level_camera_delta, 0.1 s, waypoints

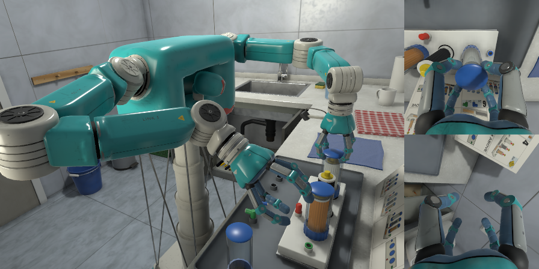R 139 306 374, 69 57 -44, 26 -77 -58, 62, tips 0 -38 123, 38 0 123, 0 38 123, -38 0 123. L 351 385 672, 1 100 0, -22 0 98, 50, tips 0 31 123, 32 0 123, 0 -32 123, -32 0 123. Base. Camera 566, -3 40 91, 100 7 0

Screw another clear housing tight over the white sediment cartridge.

R500499501500500500499t500500500i500500500m500499500r500500500 L500500500500499500505t500503500i503500500m500497500r497500500 B500500499
